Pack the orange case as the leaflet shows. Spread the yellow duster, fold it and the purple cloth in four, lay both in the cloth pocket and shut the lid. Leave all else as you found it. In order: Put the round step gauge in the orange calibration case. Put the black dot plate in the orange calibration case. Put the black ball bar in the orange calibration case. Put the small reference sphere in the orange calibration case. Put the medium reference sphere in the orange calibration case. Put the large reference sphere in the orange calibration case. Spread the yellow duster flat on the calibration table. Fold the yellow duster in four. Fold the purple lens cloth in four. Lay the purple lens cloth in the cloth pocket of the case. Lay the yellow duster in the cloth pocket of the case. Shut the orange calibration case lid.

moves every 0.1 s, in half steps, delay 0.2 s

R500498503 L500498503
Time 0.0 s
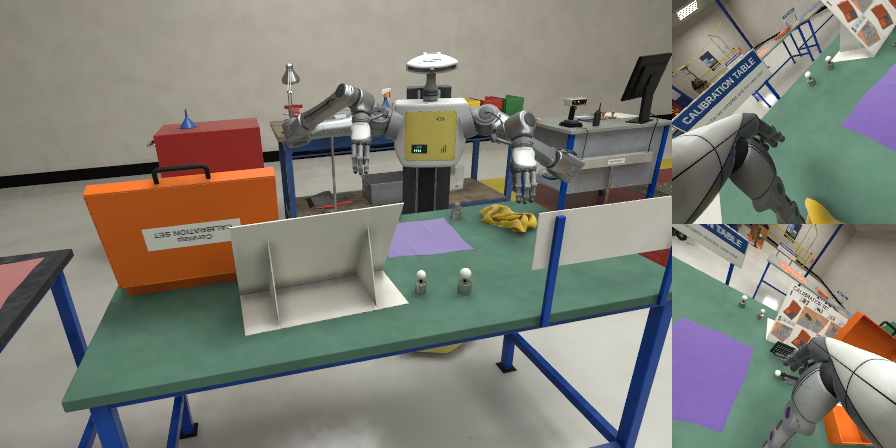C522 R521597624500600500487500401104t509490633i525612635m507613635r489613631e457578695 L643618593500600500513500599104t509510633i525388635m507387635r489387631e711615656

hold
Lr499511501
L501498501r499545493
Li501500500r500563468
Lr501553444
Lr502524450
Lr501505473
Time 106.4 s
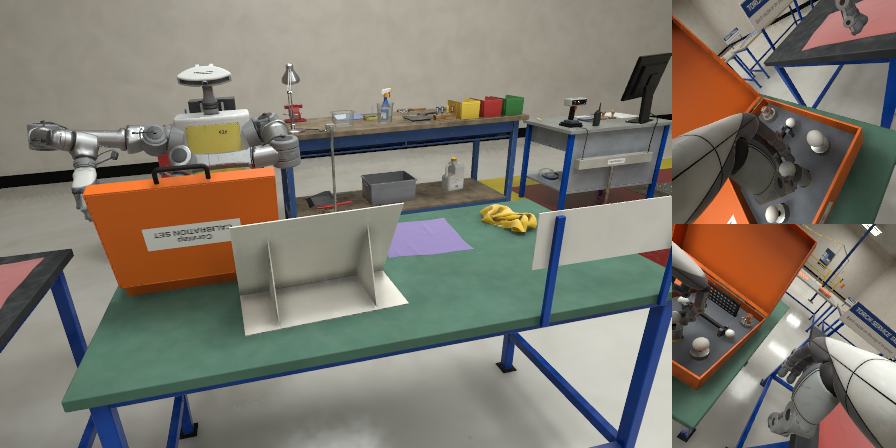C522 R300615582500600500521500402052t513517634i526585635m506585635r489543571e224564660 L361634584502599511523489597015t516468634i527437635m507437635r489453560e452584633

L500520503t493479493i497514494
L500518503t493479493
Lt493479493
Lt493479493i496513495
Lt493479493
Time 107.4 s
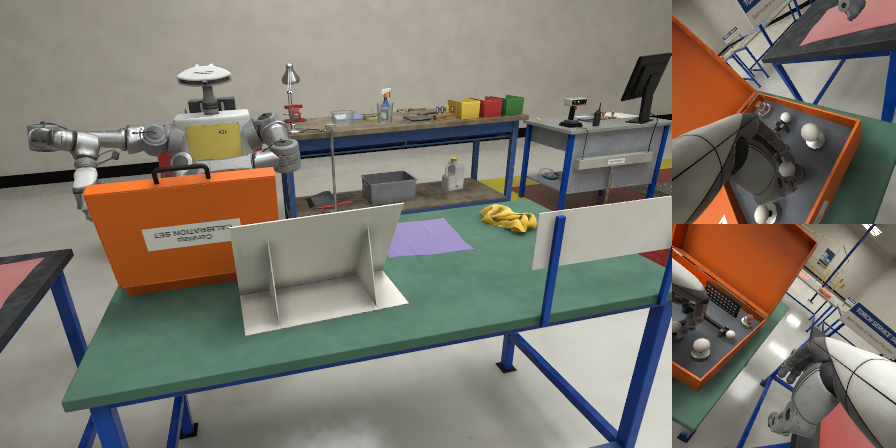C522 R302616582501600500522500402049t513518634i526583635m506583635r489543571e225565659 L361638584502599511523489597016t515469634i526437635m507437635r489453560e452587633

R590506480t502510500i500489500m500489500 Lt500500499m500499500
R576504483t502509500i500489500m500489500 Lt500501500i500499500m500499500
R549502493t501508500i500496500m500495500 L503484503t499504500i500495500m500495500
R523500500t500502500i500496500m500496500 L501464504t499507500i500488499m500489499r500502505
R506498503t500503500 L501440504t499509500i500485499m500487500
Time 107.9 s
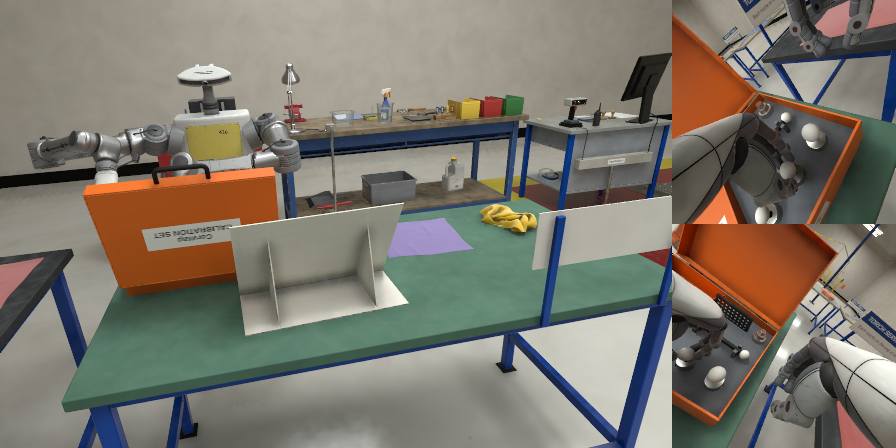C522 R321618577500600500521500402015t516535634i526566635m506566636r489543571e237577638 L361638584502599511523489597022t515472634i527433636m507434636r489453560e452586633

Rt500503499i499497500m500497499 L501422504t499509500i498487500m500488500r500501506e496450496
Rt500500501i500499500m500499500 L524426507t499505500i499493501r500501506e518450501
Rt500502500i500499500m500499500 L564448515497496500500t500502500i499498501r500501505
Rt501508498i500496499m500496499r500500498 L598474524497492500500t500499500
Rt500501500i501500500m500501500r500500501 L612482527497490500500r500501502
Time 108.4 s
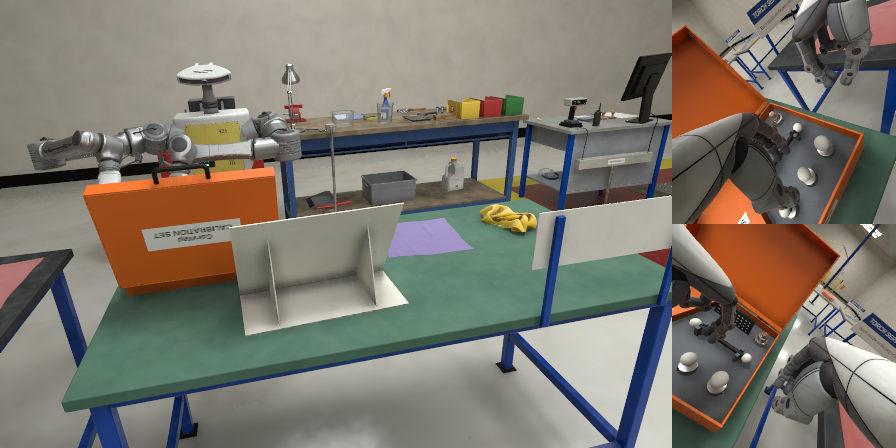C522 R322618577500600500521500402011t516537635i526564635m506563635r489543571e238578638 L366623585502600510522490597048t513482634i526417636m507418636r489456570e457577634

Ri500501500r500500501 L615492529497490500500
Rr500500501 L613494531497490500500
L613494528497490500500e594498559
L613496528497490500500e591494565
L613496528497490500500e588496570
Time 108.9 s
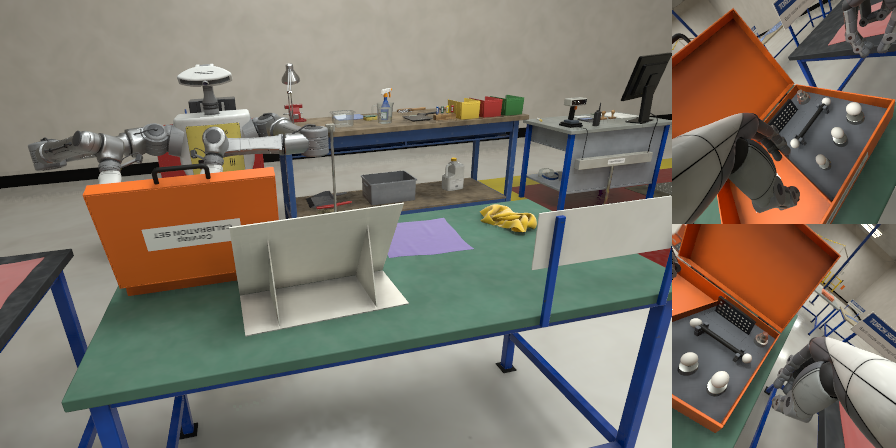C522 R322618577500600499521499402010t516538634i526564635m506564635r489543572e237578638 L392620591501600506515494599047t513481634i526418636m507418636r489457571e477577644

L613494528497490500500e582496576
L615494529497490500500e578494583
L613494528497490500500e570488586
L610494528496490499500
L606494527496490499500
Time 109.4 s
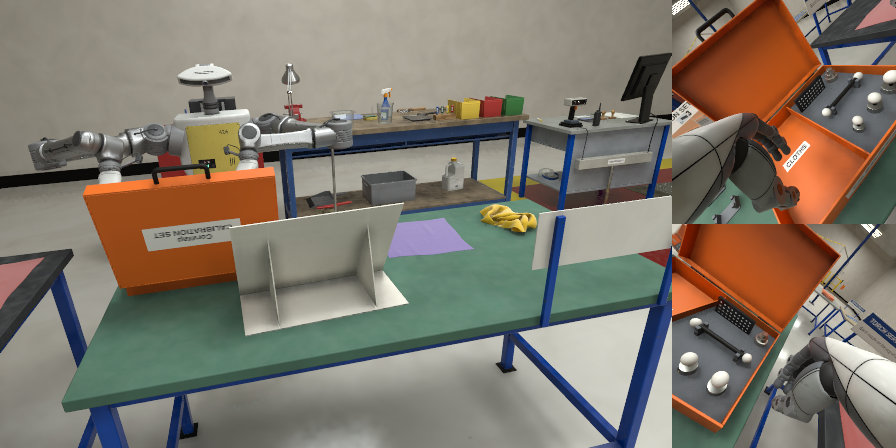C522 R322618577500600499521499402010t516538635i526564635m506564635r489543571e237577638 L423619599500600502505498600047t513481634i526418636m507418636r489457571e503575668

L593496525497492500500
L572496518500494500500
L544498513500496500500
hold
L503498503
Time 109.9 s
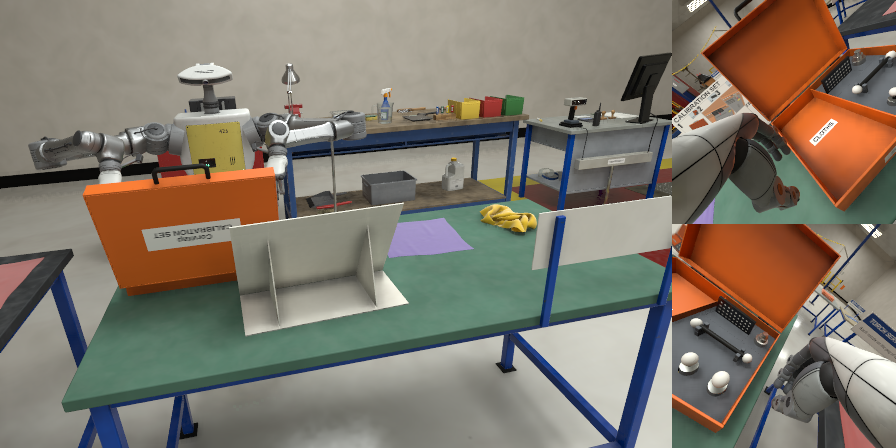C522 R322618577500600499521499402010t516538635i526564635m506564635r489543571e237577638 L444618604499600500499500600047t513481634i526418636m507418636r489457571e513572686

hold
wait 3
R499498501
hold
hold
hold
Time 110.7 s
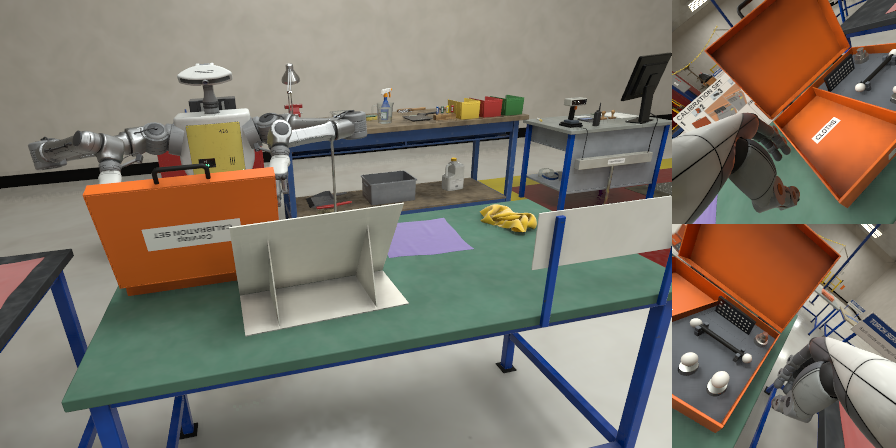C522 R322618577500600499521499402010t516538635i526564635m506564635r489543571e237577638 L444618604500600500499500600047t513481634i526418636m507418636r489457571e513572687

B500501500
B500504500
R500498503 B500509500
L501500501 B501514500
B501520500
B501525500
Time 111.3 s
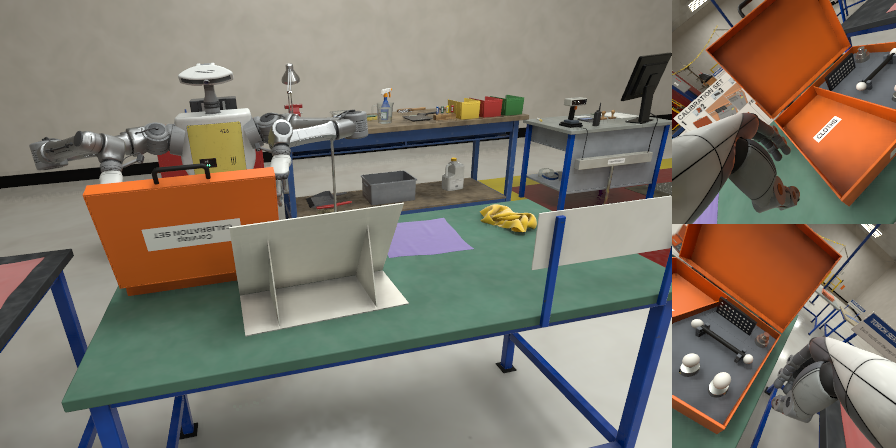C522 R324618577500600500521500402010t516538635i526564635m506564635r489543571e239577638 L446618604500600500499500600047t513481634i526418636m507418636r489457571e515572687

B501529500
B501534500
B501539500
B501543499
B502547500
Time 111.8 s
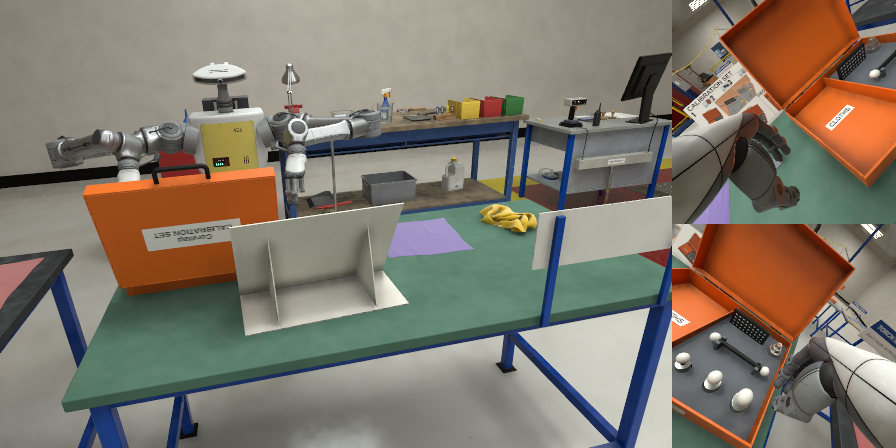C522 R340618580500600500521499402010t516538635i526564635m506564635r489543571e256577641 L462618607500600500499500600047t513481634i526418636m507418636r489457571e532572690

B502552500
B502555500
B502559499
B502562500
B502566500
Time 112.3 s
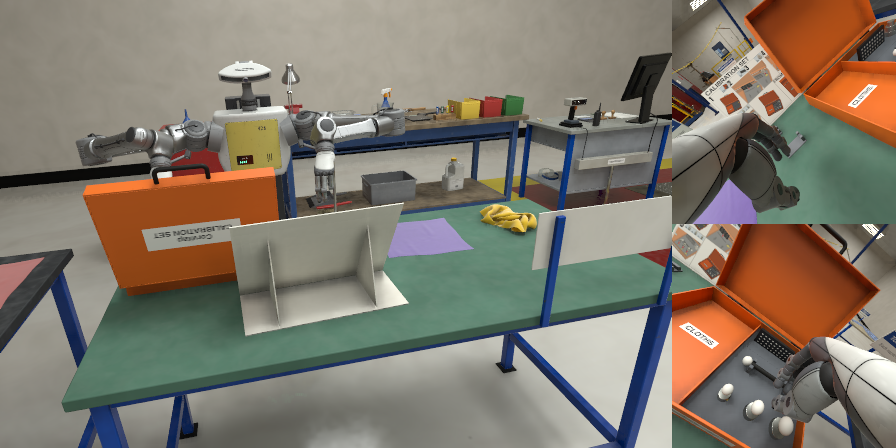C522 R366618585500600499521499402010t516538635i526564635m506564635r489543571e282577646 L488618612500600500499500600047t513481634i526418636m507418636r489457571e558572695

B503568500
B503571500
B503573500
B502575500
B503577499
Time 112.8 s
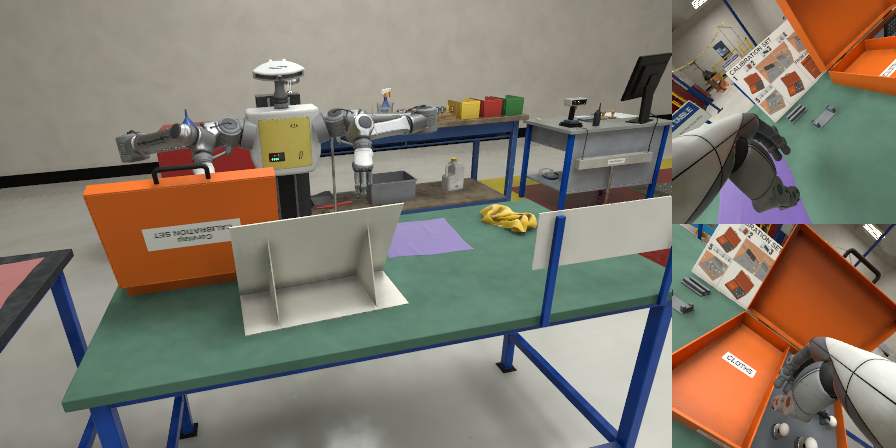C522 R401618591500600500521500402010t516538635i526564635m506564635r489543571e316577653 L523618618500600500499500600047t513481634i526418636m507418636r489457571e593572701

B503578500
B503580500
B502580500
B503581499
B503580500
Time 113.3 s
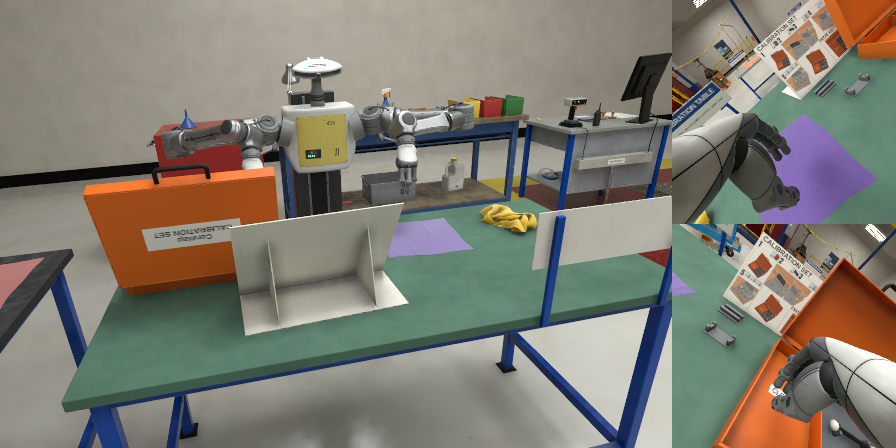C522 R440618599500600500521500402010t516538635i526564635m506564635r489543571e356577660 L562618625500600500499500600047t513481634i526418636m507418636r489457571e632572708

B503579500
B502579500
B503579499
B503577500
B503575500
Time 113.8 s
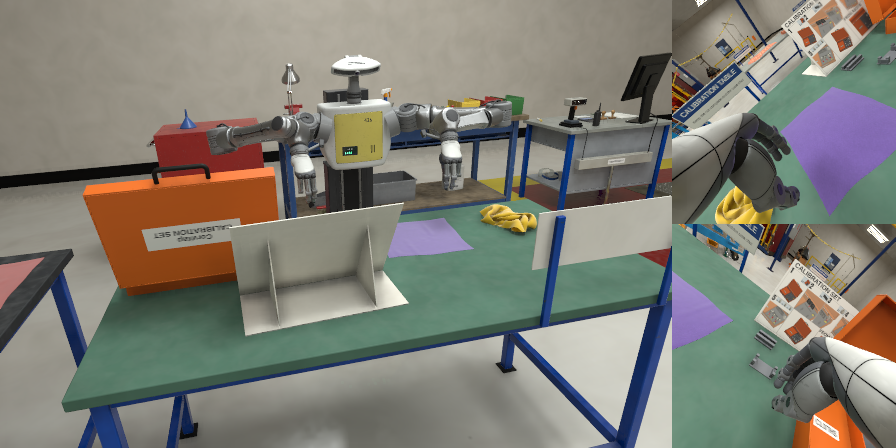C522 R480618606500600499521499402010t516538635i526564635m506564635r489543571e395577668 L602618632500600500499500600047t513481634i526418636m507418636r489457571e672572715

B502574500
B503572499
B503569500
B502565500
B502563500
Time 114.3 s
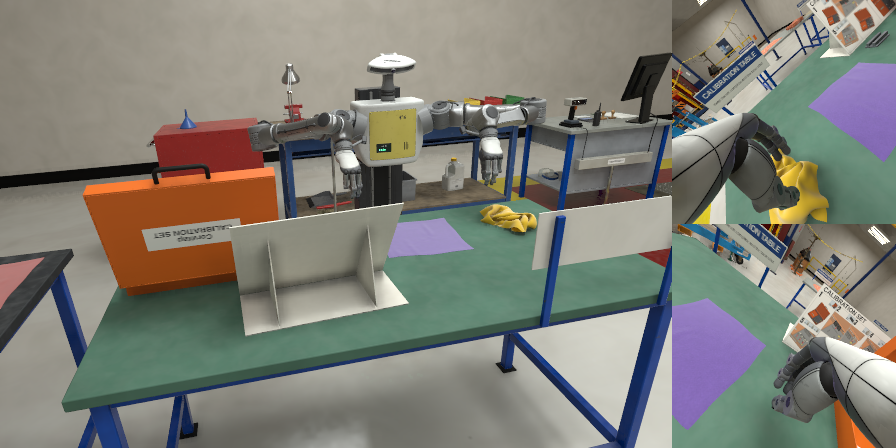C522 R517618613500600499521499402010t516538635i526564635m506564635r489543571e432577674 L639618639500600500499500600047t513481634i526418636m507418636r489457571e709572721

B502560500
B502556500
B502552500
B502548499
B501544499
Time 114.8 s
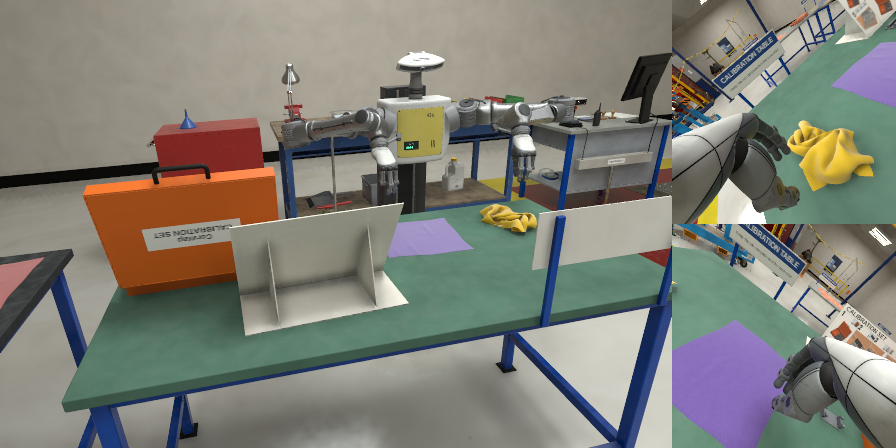C522 R546618618500600499521499402010t516538635i526564635m506564635r489543571e461577679 L669618644500600500499500600047t513481634i526418636m507418636r489457571e738572727

B501539500
B501535500
B501530500
B501525500
B501520500
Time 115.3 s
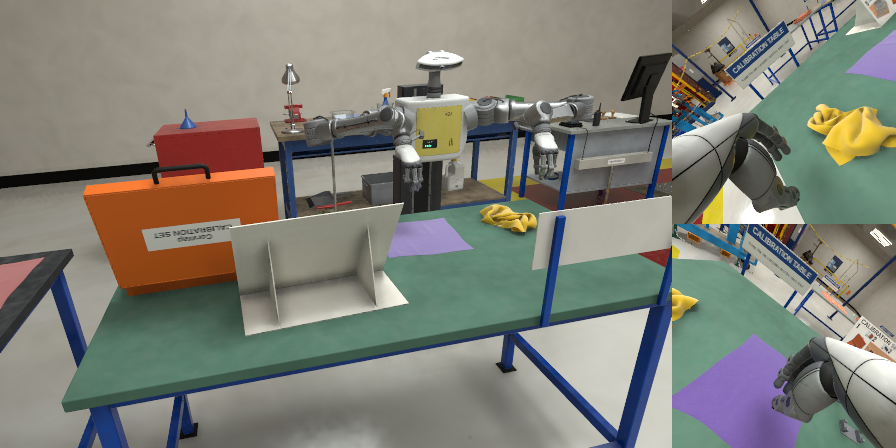C522 R565618622500600499521499402010t516538635i526564635m506564635r489543571e481577683 L688618647500600500499500600047t513481634i526418636m507418636r489457571e757572730

B501516500
B500511500
hold
hold
hold
